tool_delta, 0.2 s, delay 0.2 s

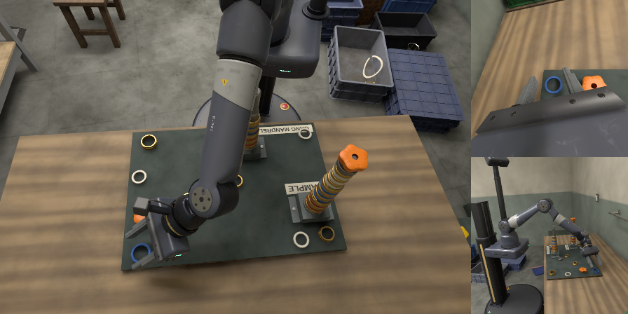R -178 613 111, -72 64 -28, -37 0 93, 54. Base. Camera 674, 4 88 47, 100 -4 0

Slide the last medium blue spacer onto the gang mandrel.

R477499519 B500500500
